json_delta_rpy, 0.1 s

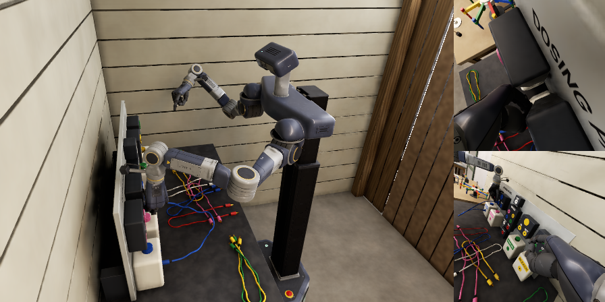R 405 -426 334, 12 32 -94, 76 58 30, 0, tips 33 78 94, 29 110 121, 6 41 64, -10 38 59, -22 37 54. L 613 234 242, 22 -58 -79, 10 -79 61, 0, tips 13 -51 119, 22 -50 123, 6 -56 125, -10 -43 56, -22 -41 51. Base. Camera 568 1183 1014, -22 -83 -51, -97 24 2

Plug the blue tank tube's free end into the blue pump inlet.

{"right": {"position": {"x": 0.6, "y": -0.1, "z": -0.3}}, "left": {"position": {"x": -6.8, "y": 1.2, "z": -2.1}, "rotation": {"roll": -0.3, "pitch": 0.4, "yaw": -0.2}, "thumb": {"thumb_x": -0.3, "thumb_y": 3.4, "thumb_z": 2.2}, "index": {"index_x": 0.2, "index_y": -2.0, "index_z": 1.2}, "middle": {"middle_x": 0.0, "middle_y": -2.2, "middle_z": 1.9}, "ring": {"ring_x": -0.9, "ring_y": 0.2, "ring_z": 0.3}}, "base": {"forward": 0.2, "left": -0.1, "turn_left": -0.1}}
